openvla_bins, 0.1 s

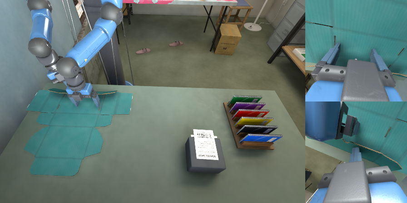R -397 -62 756, 27 71 65, -88 46 -13, 0. L -321 10 741, -1 62 79, -100 -4 2, 94. Base. Camera 1455, 1 -60 -80

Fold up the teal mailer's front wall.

129 132 130 130 132 131 4 128 128 128 128 128 128 255 128 128 128
